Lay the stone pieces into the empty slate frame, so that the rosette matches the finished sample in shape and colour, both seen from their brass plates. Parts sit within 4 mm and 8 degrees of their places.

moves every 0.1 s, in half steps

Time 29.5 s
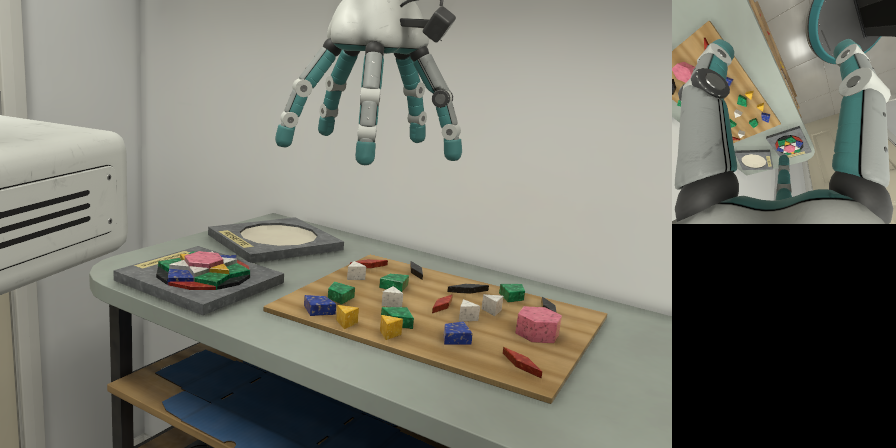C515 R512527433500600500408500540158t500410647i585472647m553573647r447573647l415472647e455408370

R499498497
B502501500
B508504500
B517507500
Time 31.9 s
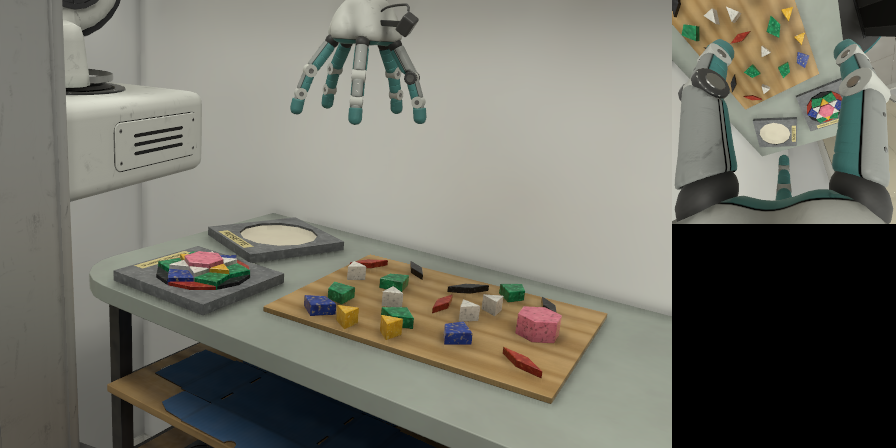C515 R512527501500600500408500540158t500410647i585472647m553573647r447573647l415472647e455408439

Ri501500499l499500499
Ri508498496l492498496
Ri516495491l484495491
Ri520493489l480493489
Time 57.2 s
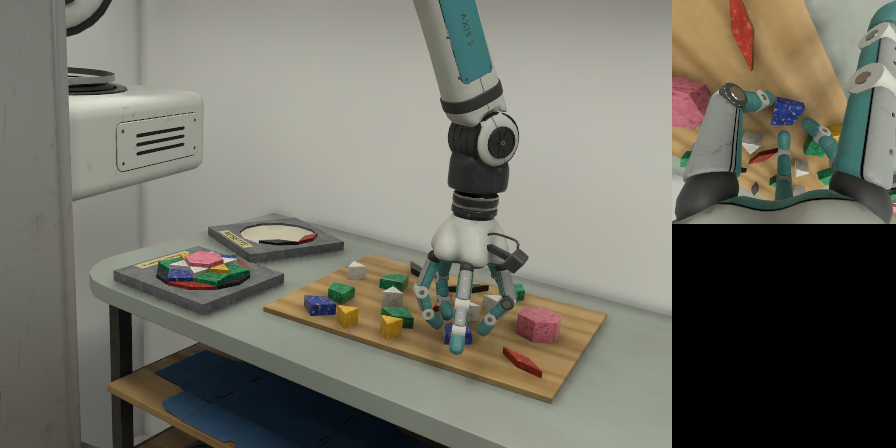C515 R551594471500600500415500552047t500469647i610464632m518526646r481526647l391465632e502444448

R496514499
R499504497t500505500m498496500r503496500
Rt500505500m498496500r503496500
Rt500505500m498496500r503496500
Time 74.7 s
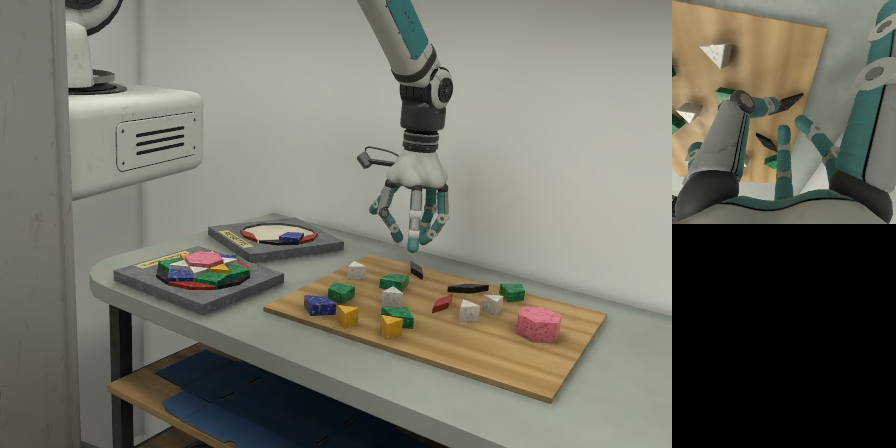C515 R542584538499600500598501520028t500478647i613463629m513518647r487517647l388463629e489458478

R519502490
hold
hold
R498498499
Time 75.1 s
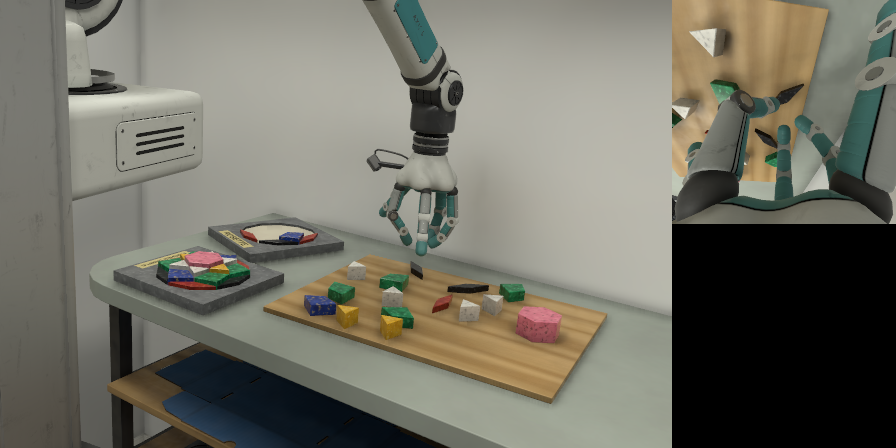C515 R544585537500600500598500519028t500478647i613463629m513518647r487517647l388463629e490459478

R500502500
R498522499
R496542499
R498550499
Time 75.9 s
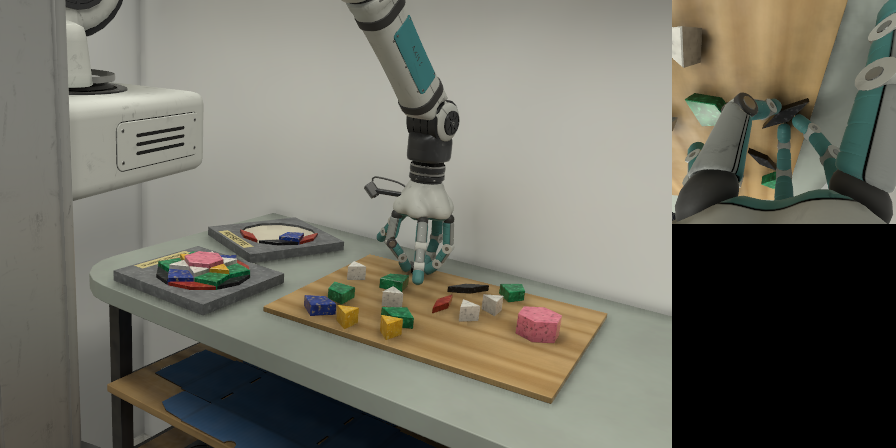C515 R544597538500600500598500519023t500481647i613463629m511516647r489516647l388463629e492468480

R499500497t500505500m496495499r503495500
Rt500500499m499499499r503495500
Rt500503498m498497498r502497498
Rt500508495i496502504m495493495r504494495l503501503
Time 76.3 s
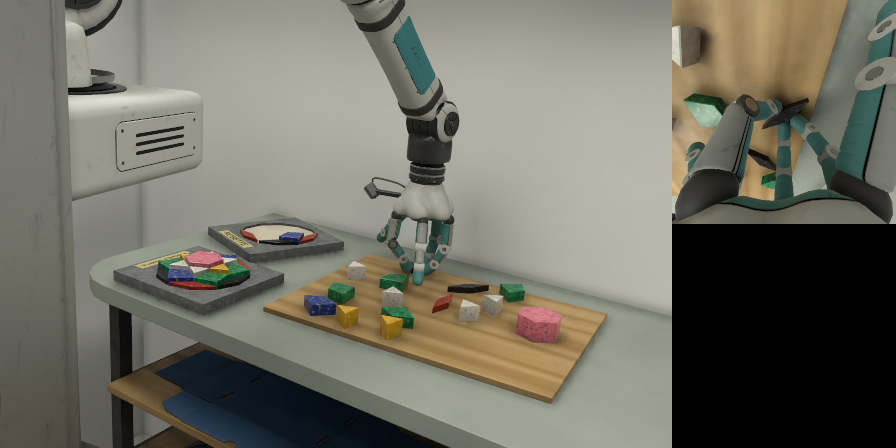C515 R544597538500600500598500519017t500482647i613463629m509513647r491512648l388463629e492468480

Rt500514493i494502505m493490494r506492493l505502505
Rt500514492i494502505r506491494l506502505
Ri494502505l506502505
R498498499t500513493i494502505l506502505
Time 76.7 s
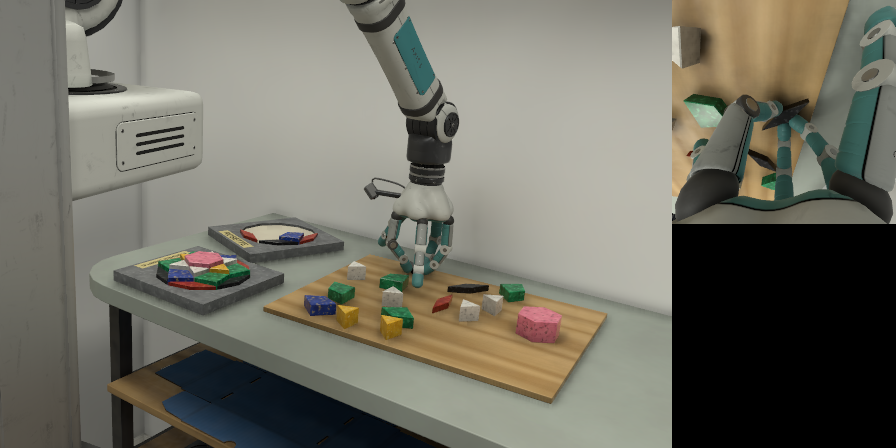C515 R544597538500600500598500519014t500484646i607465634m508512646r492512646l393465634e492469480

Ri494502505m495490494l506502505
R496498499i494502504l506502504
Ri494502504r505491494l506502504
Rl507502504
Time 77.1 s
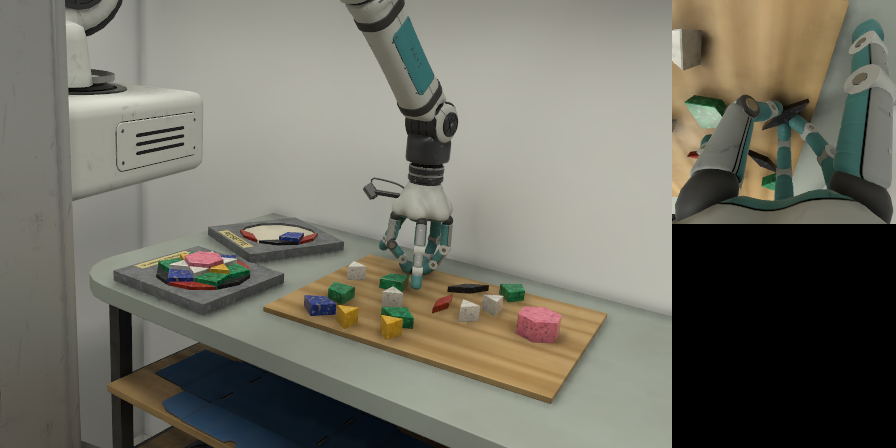C515 R544597538500600500598500519015t500484646i599468640m508512646r492512646l400468640e492468480

Ri495502503m496490494l507502504
R500488500
R500472500500496500500i496501502l505502503
R487458510500490500500i497501502l504501502
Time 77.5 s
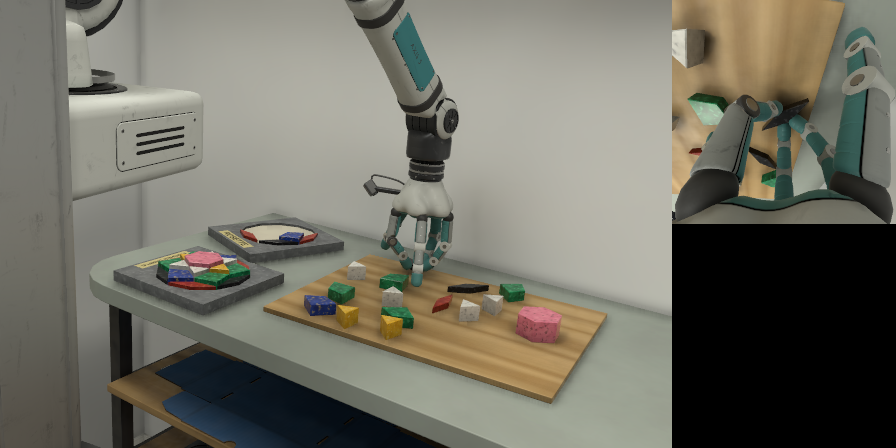C515 R544595538500600500598500520014t500484646i595469643m508512646r492512646l407470643e491467480

R465454527500486500500
R444462549500484500500i497501501r504491495l502501501
R429480564500484500500i499500500m496490495l502501501
R422492572500486500500
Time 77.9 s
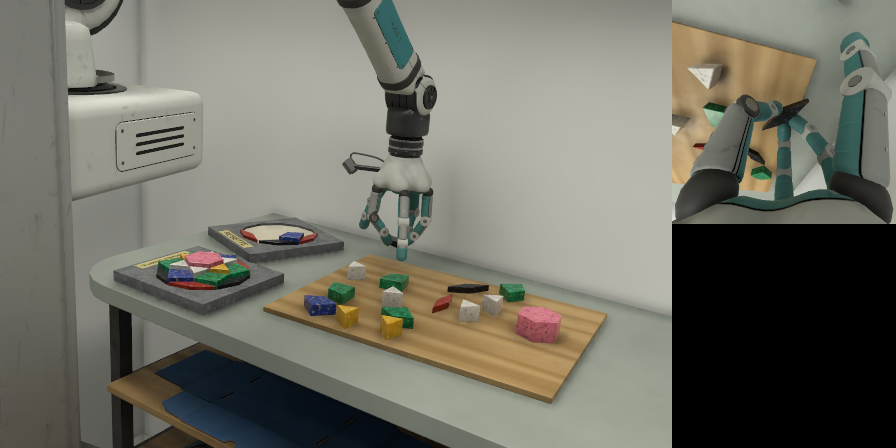C515 R533588548500600500595500531014t500483646i591470644m508512646r491512646l410471645e485462483

R419498573500486500500i498501501
R421498574500484500500
R420500571500484500500
R420498571502486501500
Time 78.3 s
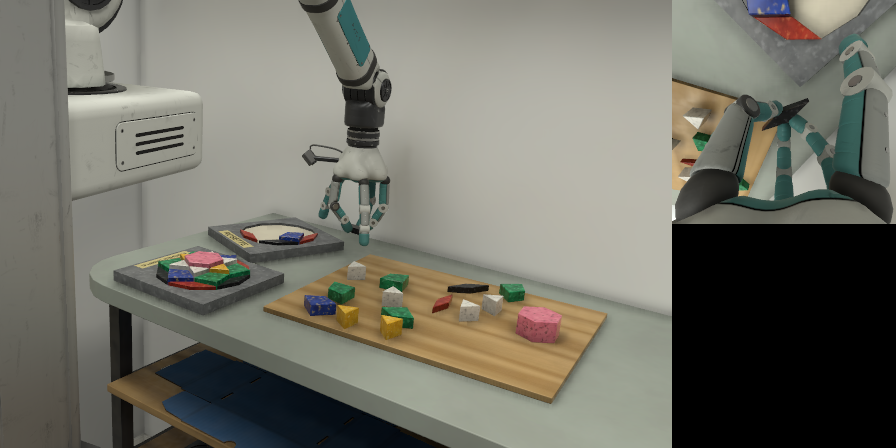C515 R516588564500600499591500541015t500484646i590471645m508512646r491512646l411471645e475466491

R420498571502486501500
R423500568502484501500
R429504564500484500500
R445510551500486500500m497489494
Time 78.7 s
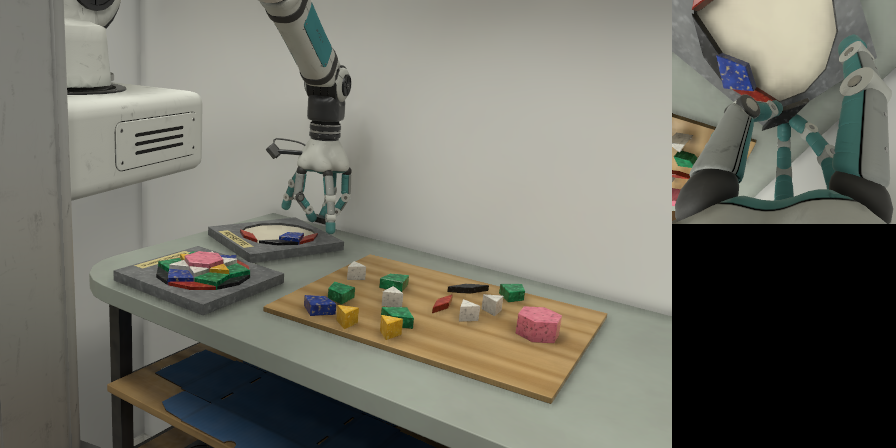C515 R499588580500600499586500552015t500484646i589471645m508512646r491512646l411471645e466475498

R464518531502488501500
R484516513
R497506503502498501500
R501500498
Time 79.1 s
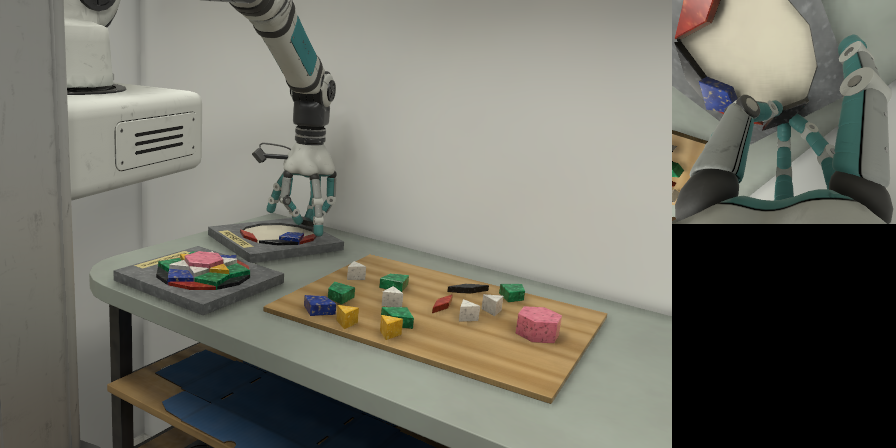C515 R494592585500600500583500556014t500483646i589471645m509512646r492512646l411471645e464481500

hold
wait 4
R503496497m497490495r503491495
hold
R501498496
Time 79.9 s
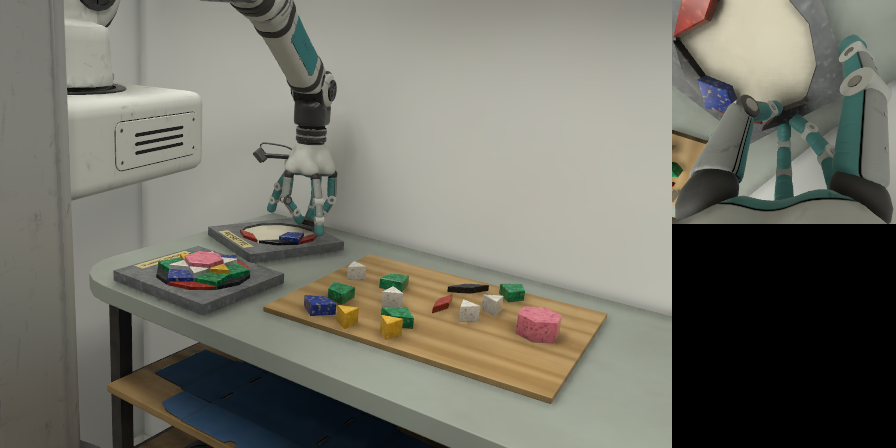C515 R494592585500600500583500556015t500483646i589471645m509512646r491512646l411471645e464481499

hold
hold
R501500496500504500500
R504506495500506500500
R503510497500504500500
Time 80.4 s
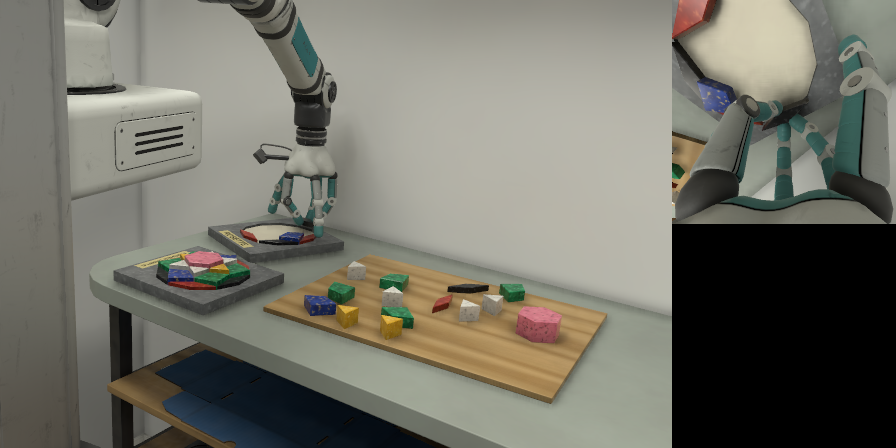C515 R494592585500600500584500554015t500483646i589471645m509512646r491512646l411471645e464482499

R501512496
R501510496500504500500
R505504498t500511494m498492496r502493496
R505498498502504501500t500504498m499497499r501498499
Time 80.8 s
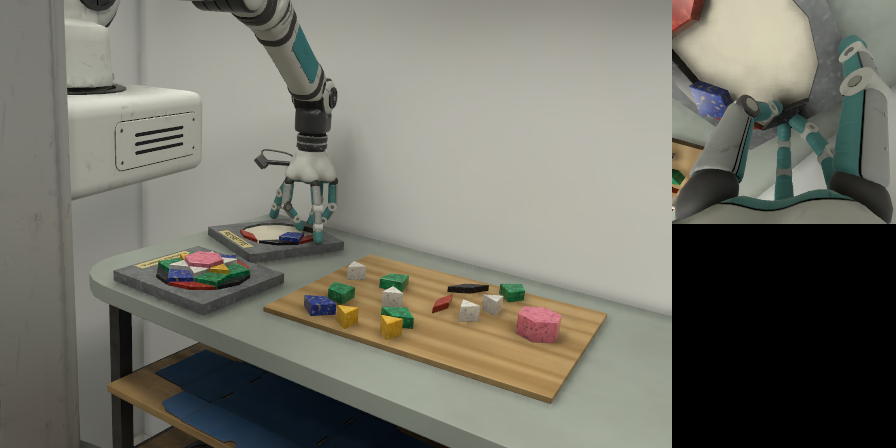C515 R495595585500600500585500552015t500483646i589471645m509512646r491512646l411471645e464484500

R501498496t500499500m500501500r500501500
R501498498500500500500
R501500498t500499500m501501500r499501500
Rm501501500
